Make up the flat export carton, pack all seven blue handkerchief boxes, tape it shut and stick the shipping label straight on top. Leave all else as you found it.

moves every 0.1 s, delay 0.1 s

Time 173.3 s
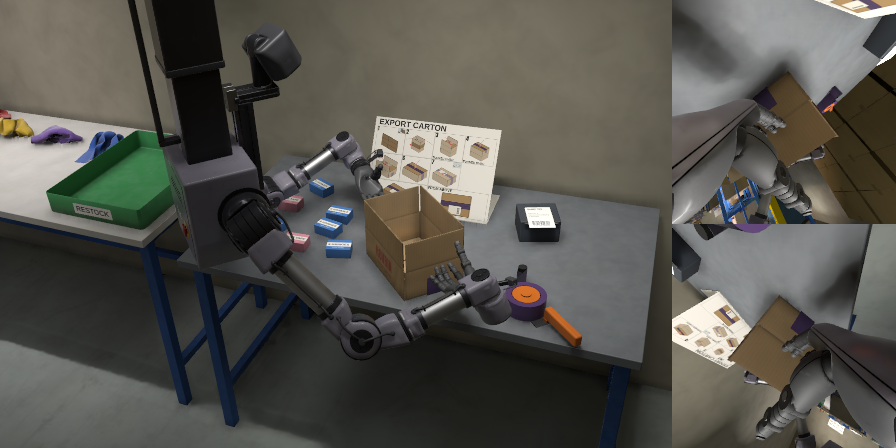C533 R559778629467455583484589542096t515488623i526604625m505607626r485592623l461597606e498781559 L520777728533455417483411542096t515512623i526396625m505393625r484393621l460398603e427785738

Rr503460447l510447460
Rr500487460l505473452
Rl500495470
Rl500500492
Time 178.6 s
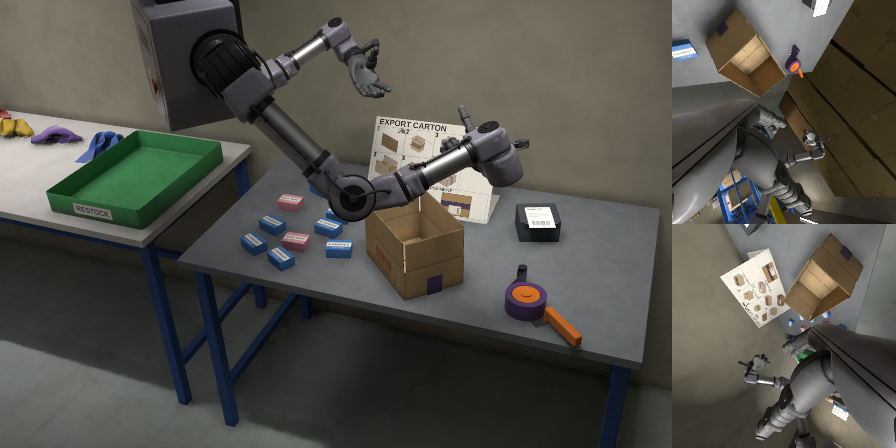C533 R560685629467455583484589542096t515488623i526604625m505607626r489540566l473537560e498688559 L520685728533455417483411542096t515512623i526396625m505393625r484393621l460398603e427693738

hold
R497505502500499496500 L496503494501502497500
R493511505500497491500 L491508487502503493500
R488520509500495483500 L483515476503506488500
R484526512499494477500 L477520469504508484500
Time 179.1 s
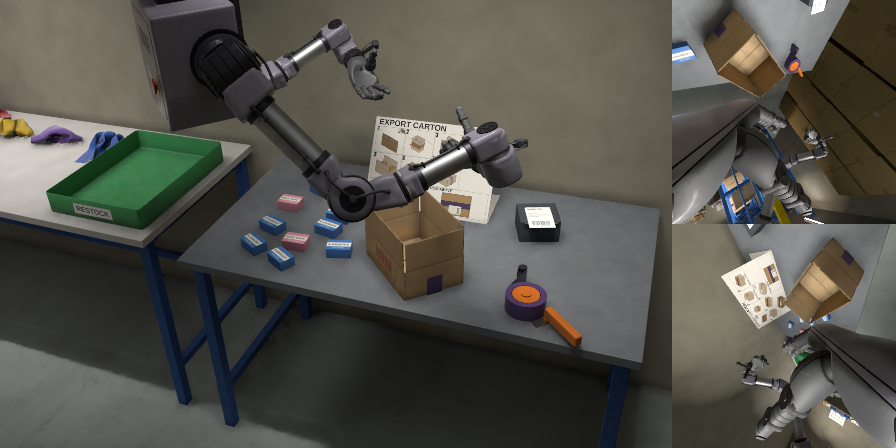C533 R558688630463457582488590542096t515488623i526604625m505607626r489540566l473537560e497689560 L519687725529455416480411541096t515512623i526396625m505393625r484393621l460398603e426694737

R481532513499493473500 L472523463504510480500
R480534513499492471500 L468524461504510478500
R479534513500490469500 L466522461503509477500
R479534512500488469500 L464521461503509477500
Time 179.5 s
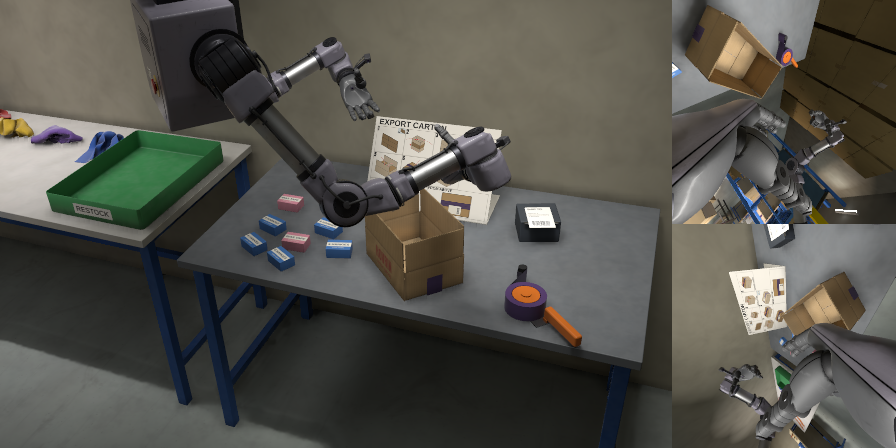C533 R550700634443474578517589542096t515488623i526604625m505607626r489540566l473537560e493695565 L507695710506455411463416539096t515512623i526396625m505393625r484393621l460398603e418702729

R479533510499488470500 L464518463503509477500
R480532509499487470500 L463517463502508476500
R480531508499486471500 L462515464501507476500
R480530507499485471500 L461513465501507476500
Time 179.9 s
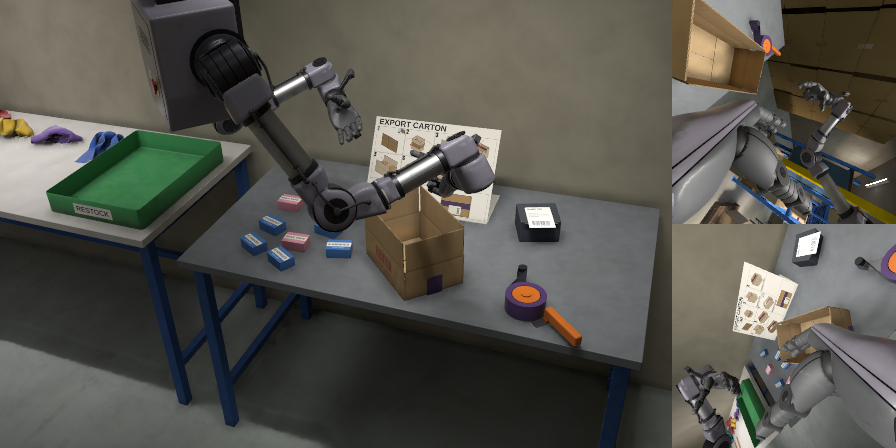C533 R540717638423507564548573550096t515488623i526604625m505607626r489540566l473537560e484702573 L490705692479462410439433542096t515512623i526396625m505393625r484393621l460398603e405710716

R480530505499484471500 L461511466500507475500
R481529503499483471500 L461510467499506474500
R483527502498482472500 L462508468499504475500
R484525501498482473500 L462506469499504475500
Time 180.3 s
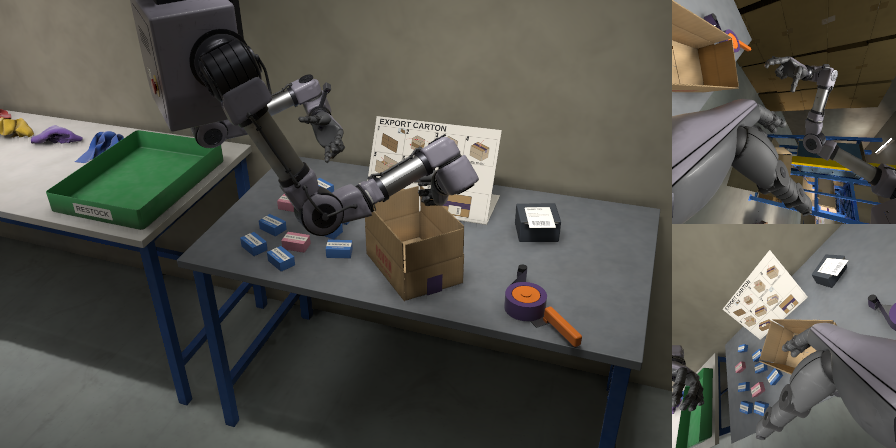C533 R533729639420536548560553560096t515488623i526604625m505607626r489540566l473537560e478706577 L475709680461472412425455548096t515512623i526396625m505393625r484393621l460398603e396712707

R485524500498481474500 L462504470499503474500
R485523498497480474500 L462502471499502474500
R487521497496480474500 L463500472498501474500
R487520496496479474500 L464499473498501473500
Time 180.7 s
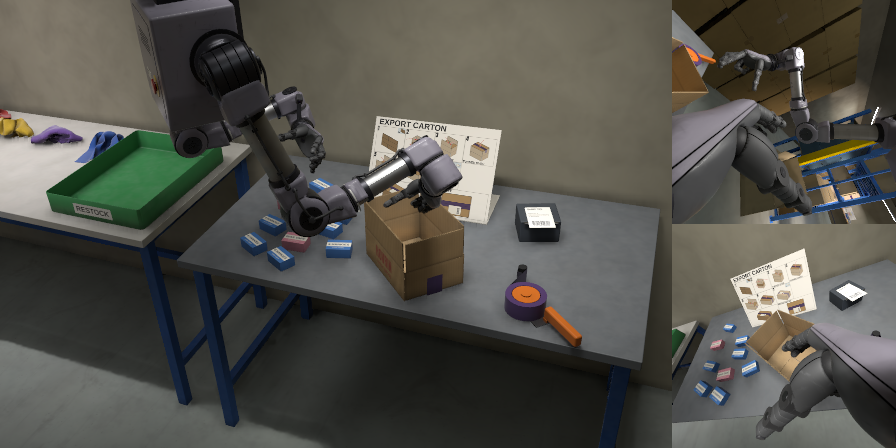C533 R527741638429566526558532575096t515488623i526604625m505607626r489540566l473537560e470709583 L459711667451488414415485551096t515512623i526396625m505393625r484393621l460398603e384713695

R488517494496478476500 L466497474498500474500
R489516493495477476500 L466496474498499473500
R490513492494478478500 L467495476498498474500
R491511492494480481500 L471494479499498477500
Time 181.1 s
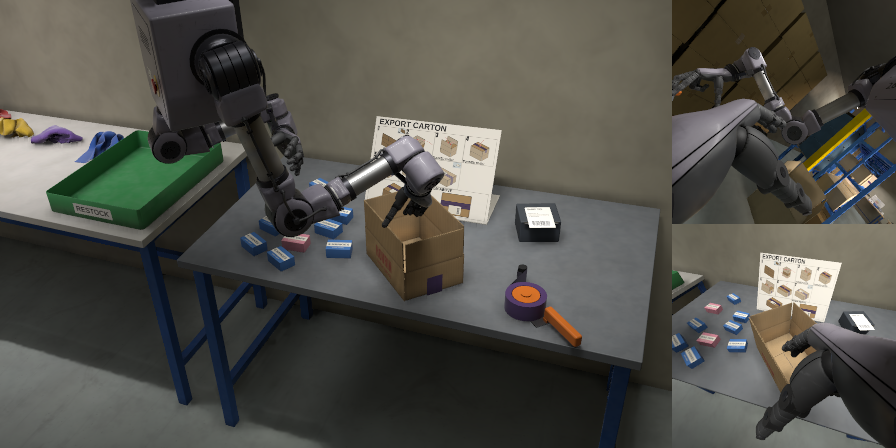C533 R523749635453588504541518589096t515488623i526604625m505607626r489540566l473537560e461712589 L445711655450506414416518550096t515512623i526396625m505393625r484393621l460398603e372710683

R494507494495484485500 L479495484499499482500
R497505495496489490500 L487496489499499488500
R499502498498494495500 L494498495499499494500
hold
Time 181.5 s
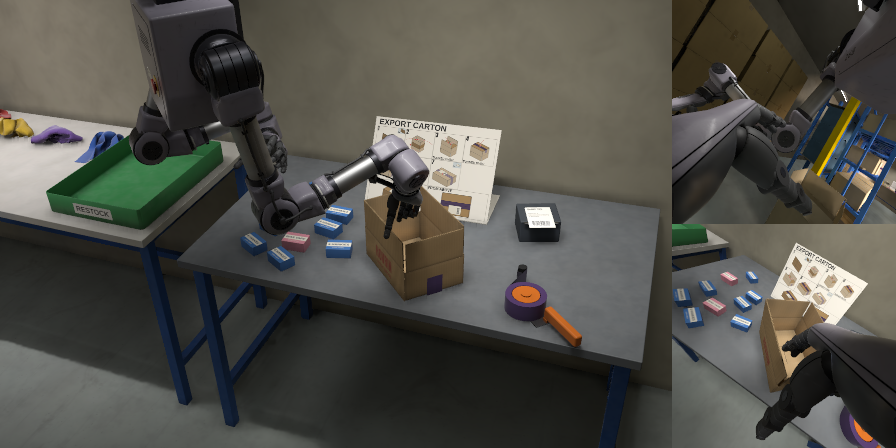C533 R521753631474596489524517596096t515488623i526604625m505607626r489540566l473537560e454713594 L436710648455518412422541548096t515512623i526396625m505393625r484393621l460398603e364706674

R500500500
hold
hold
B502502505
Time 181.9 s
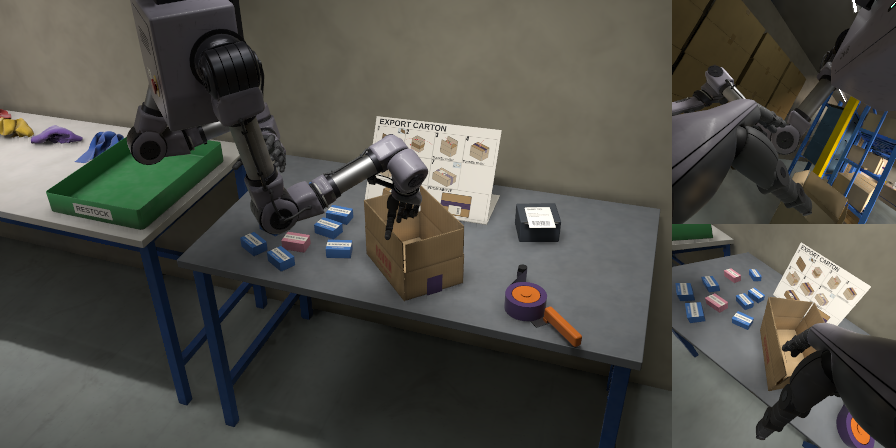C533 R521753631476596488522517596096t515488623i526604625m505607626r489540566l473537560e453713594 L435709648456518412423542548096t515512623i526396625m505393625r484393621l460398603e363706674

B505505513
B509509524
B514513535
B517517544
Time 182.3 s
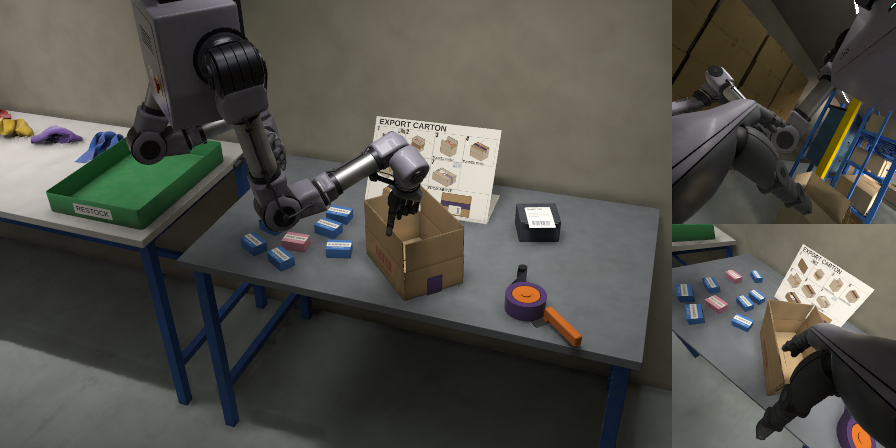C533 R522753637476596487518517597096t515488623i526604625m505607626r489540566l473537560e456713598 L436710651459518411421542545096t515512623i526396625m505393625r484393621l460398603e363706675

B520520552
B523524560
B526526567
B528529573
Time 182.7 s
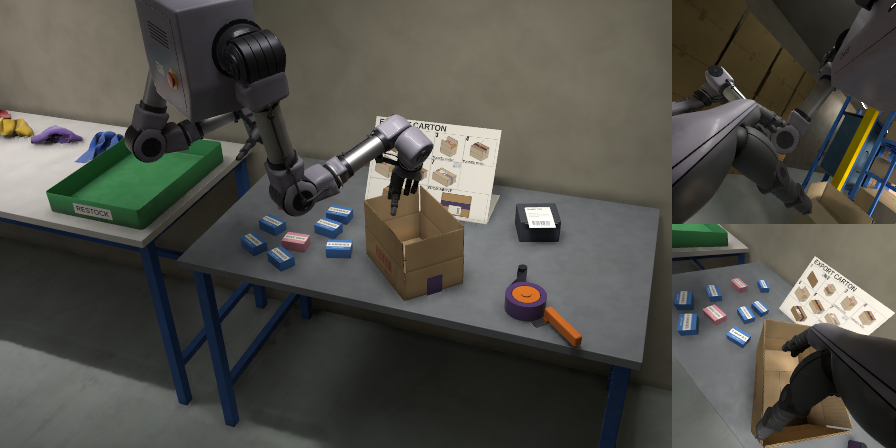C533 R524753668479596484502517598096t515488623i526604625m505607626r489540566l473537560e467713622 L437710667474518405415542531096t515512623i526396625m505393625r484393621l460398603e361706679

B529531578
B530533582
B530533584
B532534586
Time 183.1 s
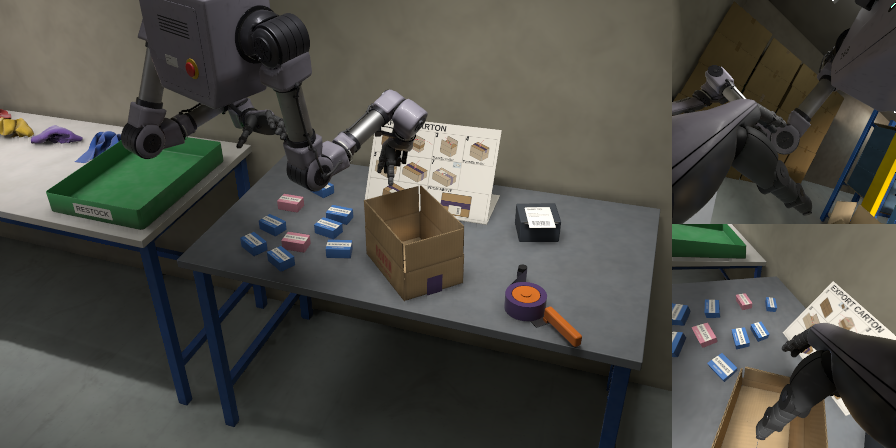C533 R520753704482596480483517597096t515488623i526604625m505607626r489540566l473537560e472713644 L435709686493518402411542514096t515512623i526396625m505393625r484393621l460398603e358706683

B531533584
B531533583
B530533582
B530532579
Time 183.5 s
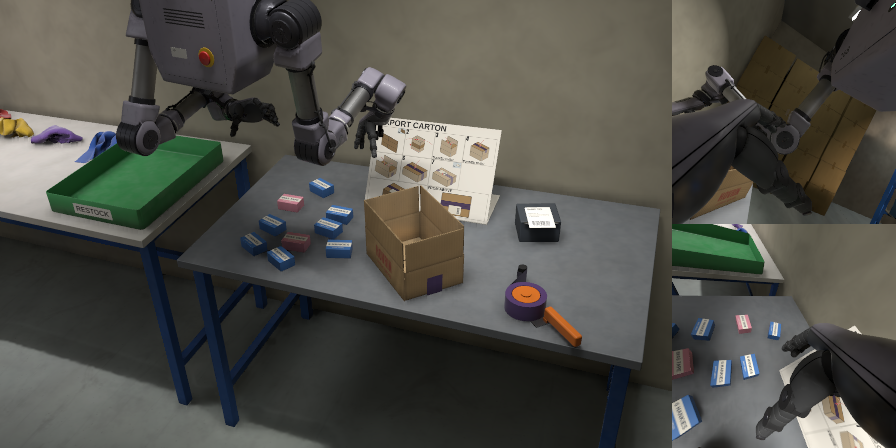C533 R506753746488596476460517590096t515488623i526604625m505607626r489540566l473537560e474713676 L427709708517518403410542492096t515512623i526396625m505393625r484393621l460398603e354706686

B527528572
B525526566
B522523560
B520520552
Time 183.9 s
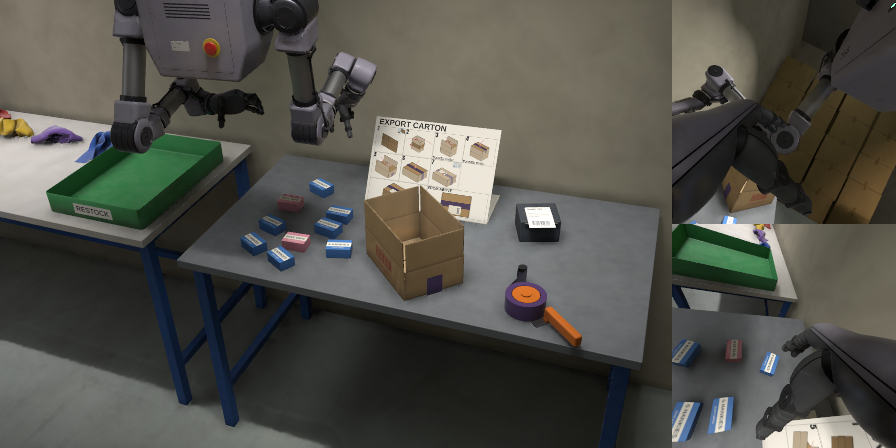C533 R485753780493596474442517579096t515488623i526604625m505607626r489540566l473537560e469713704 L416709726537518409414542473096t515512623i526396625m505393625r484393621l460398603e349706689

B516516543
B513512533
B509509524
B505505513
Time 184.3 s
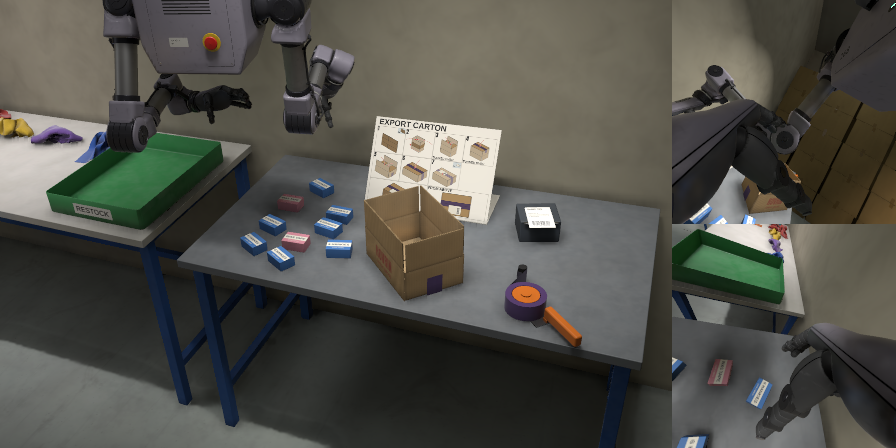C533 R469753797497596473432517571096t515488623i526604625m505607626r489540566l473537560e462713721 L408709735549518415418542462096t515512623i526396625m505393625r484393621l460398603e346706690

hold
hold
hold
hold
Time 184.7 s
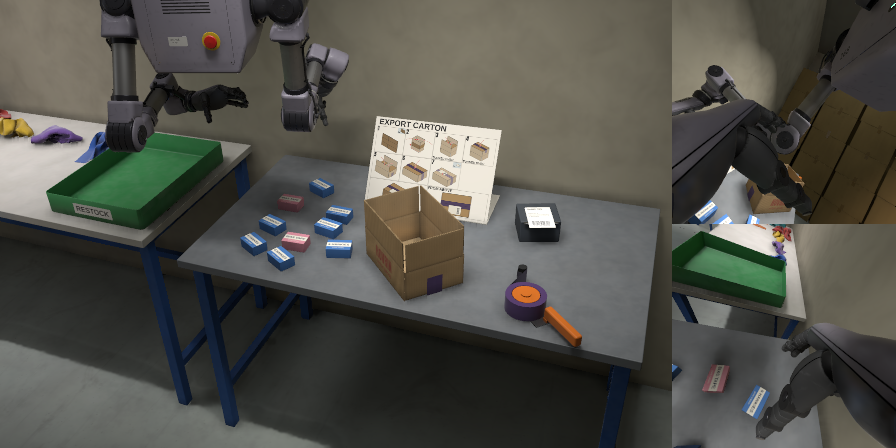C533 R466753800497596473430517570096t515488623i526604625m505607626r489540566l473537560e461713723 L406709736551518416419542460096t515512623i526396625m505393625r484393621l460398603e346706690

hold
R500507501t500503501i500498501m500497500
R500516503t500505501i500497501l500500499
R500528505500500501500t500517504i499492503m500491501r500500498l500500498
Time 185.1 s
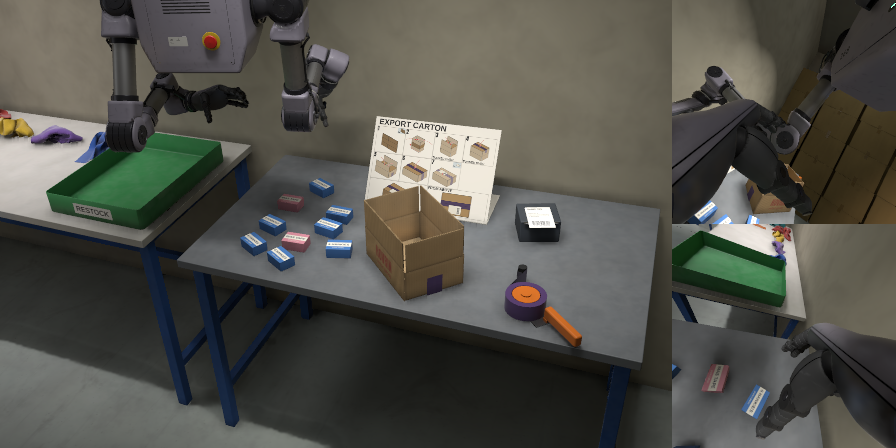C533 R466756801497596473430517570096t515490624i526603625m505604626r489540566l473537560e461713723 L406709736551518416419542460096t515512623i526396625m505393625r484393621l460398603e346706690

R500538505t500501500i500499500m500499500r500499500l500501500
R501545503501500501500m500500499r500500501
R501549500m500502499r500500501l500500501
R503549497501501500500
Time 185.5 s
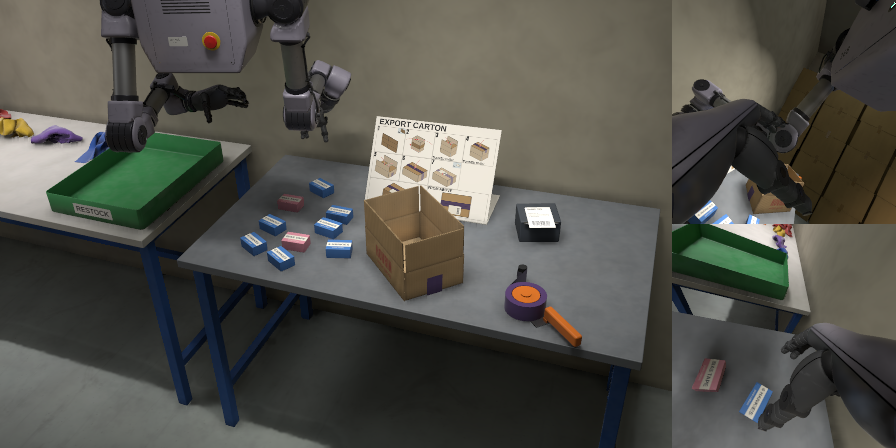C533 R466771802495596473430516570093t515493624i525601626m505602625r489540566l473538560e463713724 L406709736551518416419542460096t515512623i526396625m505393625r484393621l460398603e346706690

R504549494501502499500i500501500
R505547490
R505543489500502499500
R504533490500502498500
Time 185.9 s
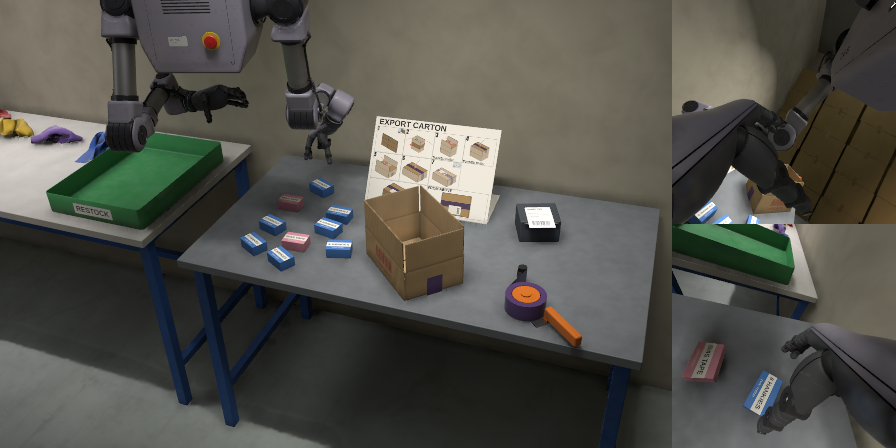C533 R468793799495596473432516571096t515491624i526602625m505602625r489540566l473537560e465713726 L406709736551518416419542460096t515512623i526396625m505393625r484393621l460398603e346706690

R502520494
R501510496
hold
hold
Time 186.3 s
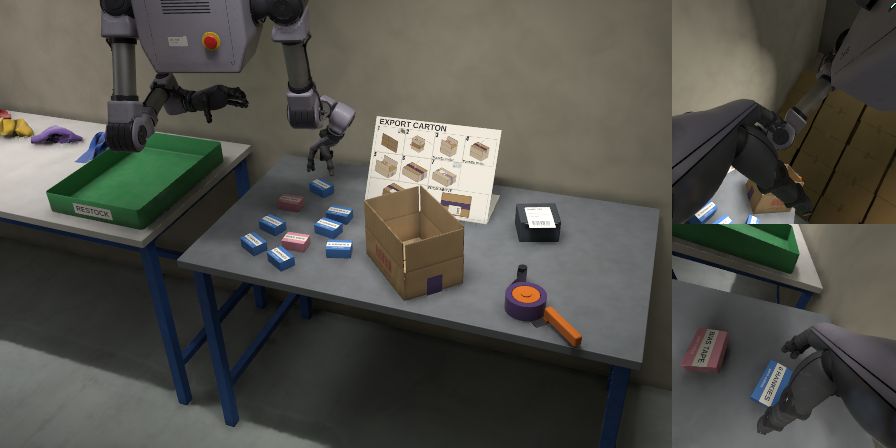C533 R469798797496596474433517572096t515491624i526602625m505602625r489540566l473537560e465713726 L406709736551518416419542460096t515512623i526396625m505393625r484393621l460398603e346706690

hold
R499511501
R499522503
R498532504
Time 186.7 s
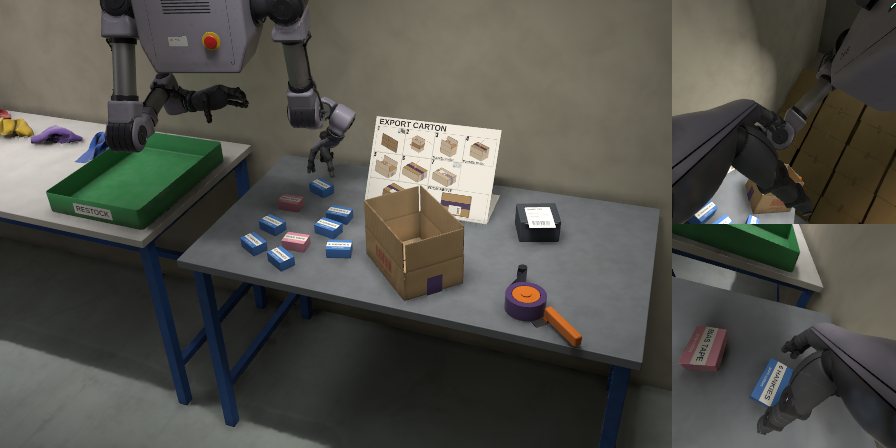C533 R469801797497596474433517572096t515491624i526602625m505602625r489540566l473537560e466712727 L406710736551518416419542460096t515512623i526396625m505393625r484393621l460398603e346706690

R499534503t500504501m500498500
R500527501t500507501i500496500m500494500
R500517500t500510500i499493500m500491500
R500508500t500511500i499491500m500490500
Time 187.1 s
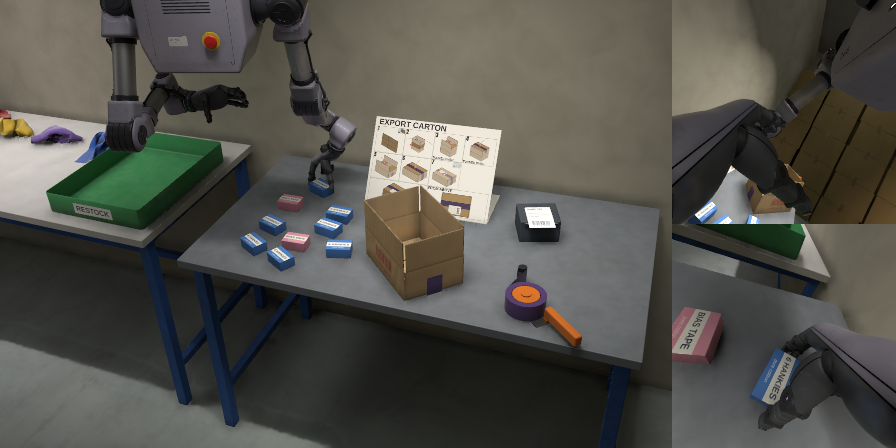C533 R469814798496596474433517572083t515498625i525597626m505596625r489540566l473537560e468708741 L406709736551518416419542460096t515512623i526396625m505393625r484393621l460398603e346706690

Rt500503499i499491499m500495500
Rt500501500i500496500m500499500
Rt500508500i500499500m500497500
Rt501526499i500494501m500490499r500500497l500500498
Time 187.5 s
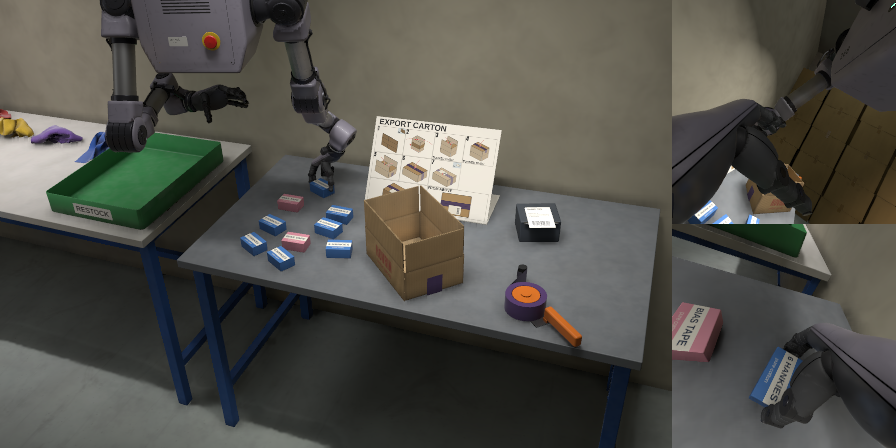C533 R468814798497596474433517572075t515502624i525592625m505592625r489540566l473537560e468708742 L406709736551518416419542460096t515512623i526396625m505393625r484393621l460398603e346706690

Rt502538495i499485501m500483498
Rt502539494i499481500m500480497r500500497l500500497
Rt502535495i499480500m500479497r500500497
R500497500t503530496i499483500m500481498r500500497l500500498
